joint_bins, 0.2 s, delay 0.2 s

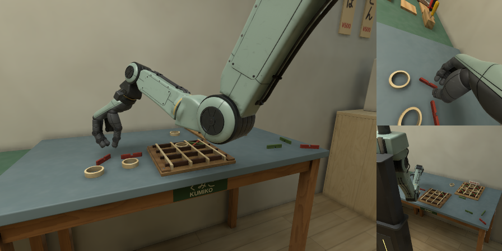R joints -16 21 92 16 -79 -25, 649 234 69, 0 -1 -100, 73 68 -1, 21, tips 19 36 148, 31 76 150, 8 76 150, -13 48 80. Torso joints 676. Base. Camera -47 322 278, 84 -50 -22, -51 -86 0

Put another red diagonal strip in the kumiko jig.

126 128 123 128 133 128 47 128 128 128 128 128 128 128 128 128 128 128 128 128 128 128 128
